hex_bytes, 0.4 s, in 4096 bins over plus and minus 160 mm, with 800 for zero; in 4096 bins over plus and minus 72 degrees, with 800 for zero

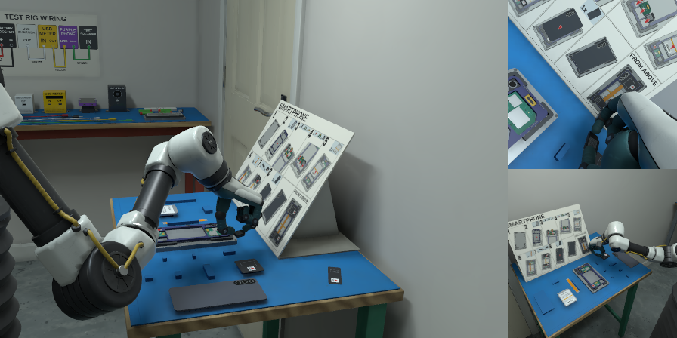R -12 433 974, 4 100 -5, 85 0 53, 10, tips 18 29 107, 18 63 108, 6 45 62, -10 43 56, -22 42 51. Base. Camera 480, 1 28 96, 100 -4 0

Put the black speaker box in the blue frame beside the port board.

82E7DA7DD7FC7FB800FFF8008008008008008008008008008008008008008008007A0B497FB
